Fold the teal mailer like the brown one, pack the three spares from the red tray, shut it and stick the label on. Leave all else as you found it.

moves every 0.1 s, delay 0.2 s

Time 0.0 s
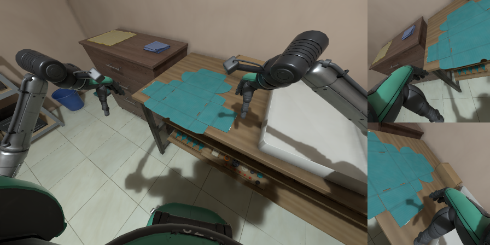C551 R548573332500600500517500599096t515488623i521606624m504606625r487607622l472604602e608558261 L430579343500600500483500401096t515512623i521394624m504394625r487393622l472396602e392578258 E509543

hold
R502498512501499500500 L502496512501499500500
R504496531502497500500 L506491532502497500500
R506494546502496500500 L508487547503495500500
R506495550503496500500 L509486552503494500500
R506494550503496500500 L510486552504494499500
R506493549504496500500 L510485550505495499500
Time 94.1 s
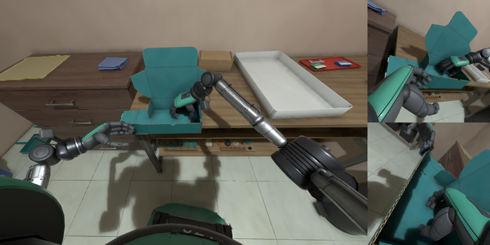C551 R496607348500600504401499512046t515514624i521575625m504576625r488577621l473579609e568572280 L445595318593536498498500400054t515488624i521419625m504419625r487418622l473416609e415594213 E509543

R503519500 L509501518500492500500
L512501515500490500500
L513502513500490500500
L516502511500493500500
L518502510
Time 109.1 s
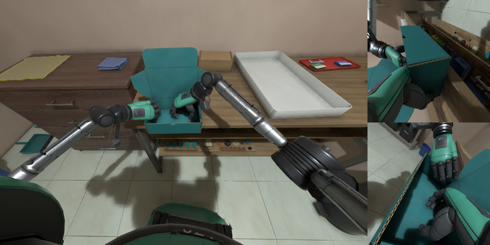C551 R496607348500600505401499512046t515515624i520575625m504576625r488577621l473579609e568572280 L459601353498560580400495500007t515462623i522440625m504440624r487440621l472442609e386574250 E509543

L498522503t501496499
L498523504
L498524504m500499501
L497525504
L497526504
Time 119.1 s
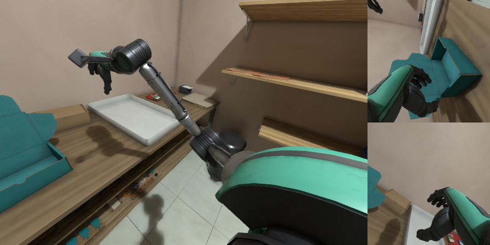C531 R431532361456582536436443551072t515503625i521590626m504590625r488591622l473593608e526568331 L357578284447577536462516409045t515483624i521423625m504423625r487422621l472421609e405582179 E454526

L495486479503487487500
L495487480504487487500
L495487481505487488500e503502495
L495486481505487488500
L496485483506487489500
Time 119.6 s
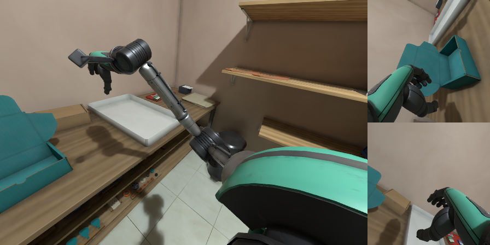C531 R431532361456582536436443551072t515503625i521590626m504590625r488591622l473593608e526568331 L355571273458586530486526404045t515483624i521423625m504423625r487422621l472421609e404581176 E454526

L497484485507487490500
L498481488508487490500
L499477492509487491500
L502474500509487493500
L506471509509487495500
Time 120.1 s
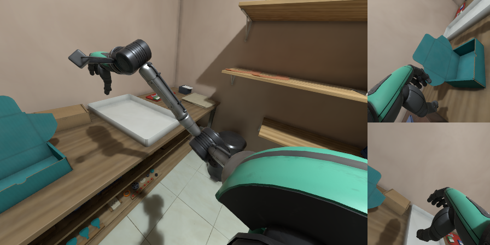C531 R430532361456582536436443551072t515503625i521590626m504590625r488591622l473593608e526568331 L353562265469589532517539409045t515483624i521423625m504423625r487422621l472421609e406582174 E454526

L510468519509488496500
L513468526509489497500
L515469531508490498500
L516470533507491499500
L517471535507492499500
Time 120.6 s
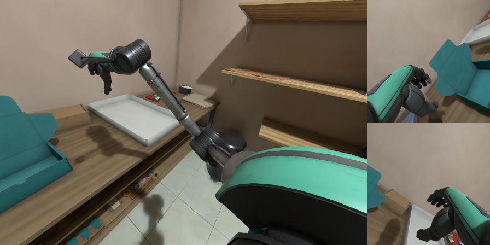C531 R430532361456582536436443551072t515503625i521590626m504590625r488591622l473593608e526568331 L357547273469586540539550423045t515483624i521423625m504423625r487422621l472421609e403580185 E454526

L516473536506492500500
L516474536505492501500
L515477532504494501500
L509486519503497501500
hold
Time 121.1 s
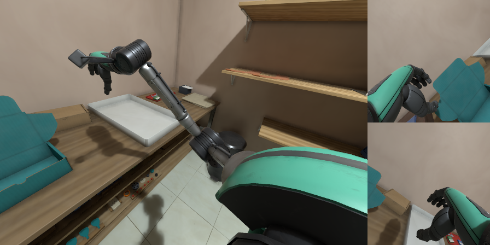C531 R430532361456582536436443551072t515503625i521590626m504590625r488591622l473593608e526568331 L365533291463582544550557435045t515483624i521423625m504423625r487422621l472421609e401573204 E454526

hold
L500500498
hold
B501496502
B501490506
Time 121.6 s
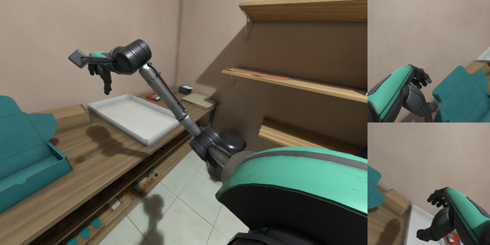C531 R430532361456582536436443551072t515503625i521590626m504590625r488591622l473593608e526568331 L367530294462581545551559437045t515483624i521423625m504423625r487422621l472421609e401573205 E454526

B502483510
B503477514
B504470517
B505464521
B506459524
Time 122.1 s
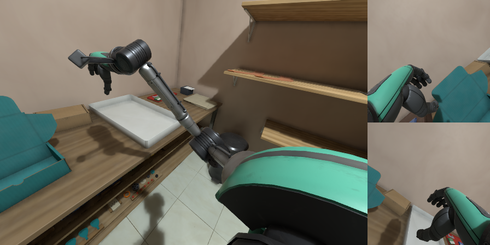C531 R430532361456582536436443551072t515503625i521590626m504590625r488591622l473593608e527568333 L367530294462581545551559437045t515483624i521423625m504423625r487422621l472421609e403573206 E454526

B507454527
B507449530
B508445533
B509441535
B510437537
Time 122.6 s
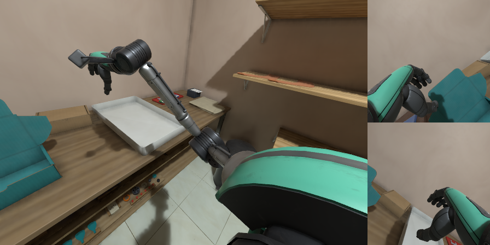C531 R430532361456582536436443551072t515503625i521590626m504590625r488591622l473593608e527568331 L367531294462581545551559437045t515483624i521423625m504423625r487422621l472421609e401573206 E454526

R500500501 B510433539
B511430541
B512428542
B512427543
B512426544
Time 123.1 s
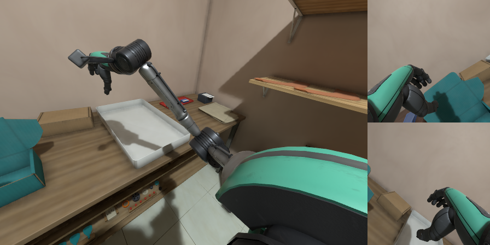C531 R430532361456582536436443551072t515503625i521590626m504590625r488591622l473593608e527568335 L367530294462581545551559437045t515483624i521423625m504423625r487422621l472421609e404573207 E454526

B512426545
B512426544
B511427543
B511427542
B511429542
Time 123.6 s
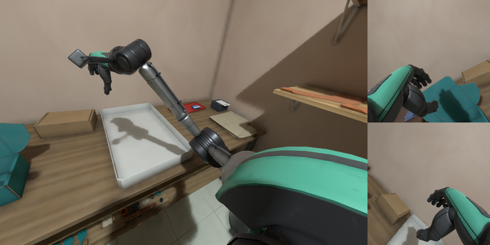C531 R430532361456582536436443551072t515503625i521590626m504590625r488591622l473593608e526568331 L367530294462581545551559437045t515483624i521423625m504423625r487422621l472421609e401573205 E454526

B511432541
B511435539
B510438536
B509442534
B508447531
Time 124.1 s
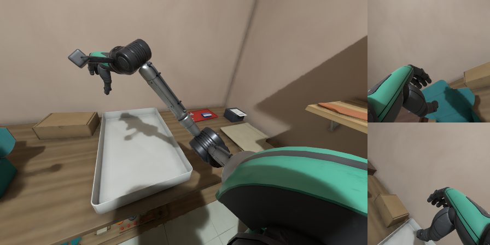C531 R430532361456582536436443551072t515503625i521590626m504590625r488591622l473593608e527568334 L367530294462581545551559437045t515483624i521423625m504423625r487422621l472421609e403573206 E454526

B507452529
B506457526
B505462523
B504467519
B503473515
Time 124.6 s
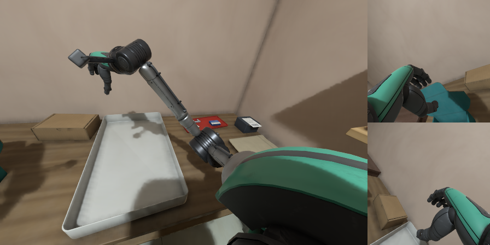C531 R430532361456582535436443551072t515503625i521590626m504590625r488591622l473593608e526568331 L367530294462581545551559437045t515483624i521423625m504423625r487422621l472421609e401573205 E454526

B503480511
B502487508
B501493504
hold
hold
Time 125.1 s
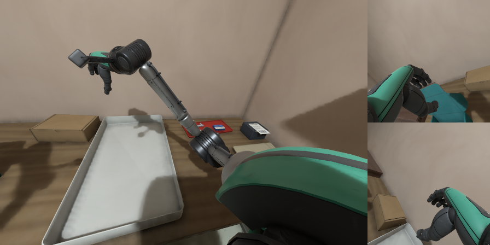C531 R430532361456582535436443552072t515503625i521590626m504590625r488591622l473593608e526568330 L367530294462581545551559437045t515483624i521423625m504423625r487422621l472421609e401573205 E454526

hold
hold
hold
E503502
E519513
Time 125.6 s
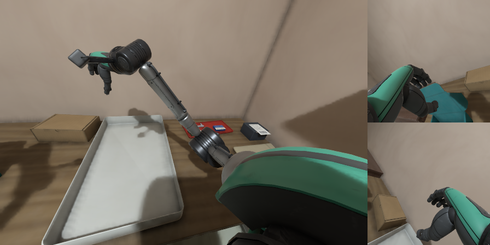C531 R430532361456582536436443551072t515503625i521590626m504590625r488591622l473593608e526568331 L367530294462581545551559437045t515483624i521423625m504423625r487422621l472421609e401573205 E454526

E541528
E558539
E555537
hold
hold
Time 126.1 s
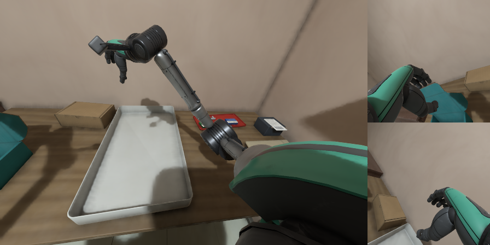C538 R452529371462582542445443561072t515503625i521590626m504590625r488591622l473593608e542565326 L379528316470581550540559430045t515483624i521423625m504423625r487422621l472421609e399570222 E463532

hold
hold
hold
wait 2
R520501505497502498500t500504500i500496500m500495500r500495500l500495501
R540504511493505496500
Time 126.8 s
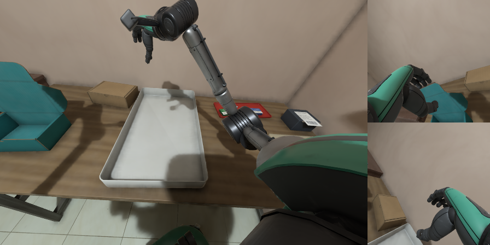C542 R466528376466582546451443566072t515503625i521590626m504590625r488591622l473593608e551564323 L387527327475581553533559426045t515483624i521423625m504423625r487422621l472421609e398569232 E469535

R551506514492506496500t500504500i500496500
R550507513492506496500i500499500m500499500r500498500
R548508513492506495500t500506500i500497500m500499500
R546510513491506495500t500499500i501500500
R546512513492505496500t500504500i500498500m500498500
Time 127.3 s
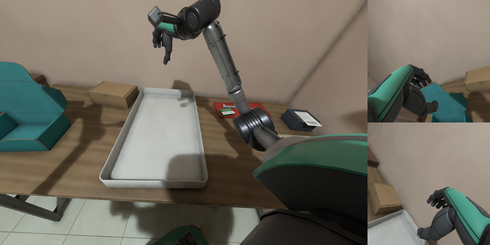C542 R484531380473588539453453575063t515507625i521586626m504585625r488586622l473588609e560563322 L387526327475581553533559426045t515483624i521423625m504423625r487422621l472421609e398569232 E469535

R546512512493505497500t500499500i500501500m499500500
R546513512493505497500m500501500
R544513512493505496500m500501500
R543514512493505496500
R542515512493505497500
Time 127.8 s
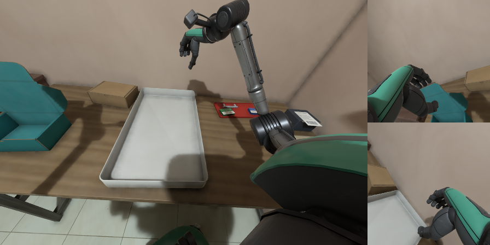C542 R508537386482594528458467584060t515510625i521585626m504585625r488586622l473588609e573562319 L387527327475581553533559426045t515483624i521423625m504423625r487422621l472421609e398569232 E469535

R542516512494505497500
R541518511494505497500
R541519511494504497500
R540521511494504497500
R539523511495504497500
